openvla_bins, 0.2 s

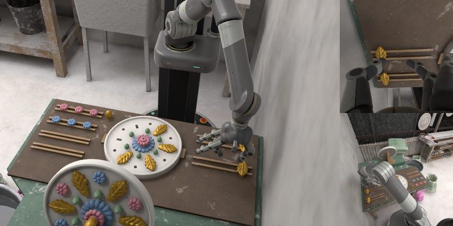R 231 160 1391, -5 71 71, -96 -24 17, 53, tips 0 -39 176, 30 123 159, 0 38 178, -30 125 157. Camera 1959, 4 -71 -70

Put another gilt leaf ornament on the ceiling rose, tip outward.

158 134 131 128 123 122 89 128 128 128 128 128 128 128 128 128 128 128 128
